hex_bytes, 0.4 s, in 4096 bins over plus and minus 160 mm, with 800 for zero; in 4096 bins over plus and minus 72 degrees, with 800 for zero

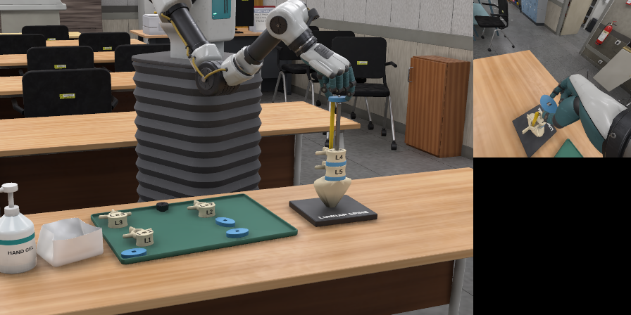R 247 268 1575, 22 93 28, 81 -2 -59, 21, tips 15 22 124, 15 71 125, 6 44 68, -10 41 60, -22 40 55. Base. Camera 575, 0 26 97, 100 -1 0

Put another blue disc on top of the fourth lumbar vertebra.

7CF800885800800800F0D800800800800800800800800800800800800800800800800800800
